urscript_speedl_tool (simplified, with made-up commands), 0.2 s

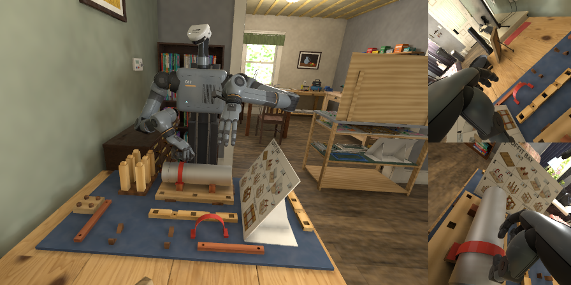R -134 441 927, -1 100 -1, 96 1 -29, 18, tips 17 22 108, 26 70 109, 6 44 75, -13 40 67. L 59 265 790, 1 100 0, 17 -1 98, 96, tips 16 23 117, 30 -116 117, 6 -117 119, -19 -117 115. Base. Camera 1322, 2 34 94, 100 -5 0

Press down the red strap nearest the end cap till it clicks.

right: speedl(in_tool([0.002, 0.002, -0.005, -0.01, 0.03, 0.00]), a=5)
right: rq_move(206)
right: set_thumb([0.000, 0.000, 0.000])
right: set_index([0.000, 0.000, 0.000])
right: set_middle([0.000, 0.000, 0.000])
right: set_ring([0.000, 0.000, 0.000])
left: speedl(in_tool([0.000, 0.000, 0.000, 0.00, 0.00, 0.00]), a=5)
left: rq_move(0)
left: set_thumb([0.000, 0.000, 0.000])
left: set_index([0.000, 0.000, 0.000])
left: set_middle([0.000, 0.000, 0.000])
left: set_ring([0.000, 0.000, 0.000])
set_base([0.000, 0.000, 0.00])
